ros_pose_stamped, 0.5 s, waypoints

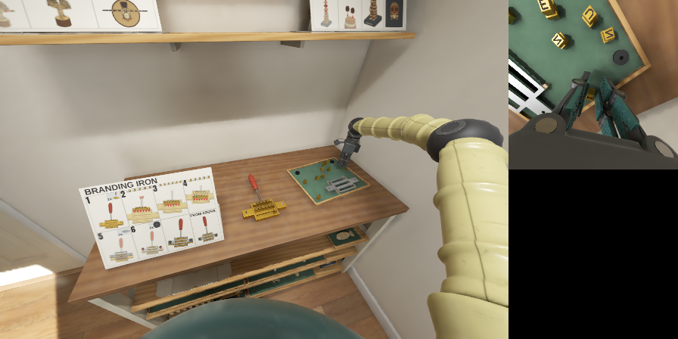R 974 -461 50, 0 0 -100, 87 -49 0, 19. Base. Camera 135 6 662, 77 6 -64, 7 -100 0
pose: {position: {x: 0.9736, y: -0.4607, z: 0.0496}, orientation: {x: 0.865, y: 0.503, z: 0.001, w: 0.000}}
gripper: {position: 0.0192}
base: {forward: 0.0000, left: 0.0000, turn_left: 0.000}

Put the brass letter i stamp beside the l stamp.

pose: {position: {x: 0.9726, y: -0.4614, z: 0.0368}, orientation: {x: 0.864, y: 0.504, z: 0.001, w: -0.002}}
gripper: {position: 0.0002}
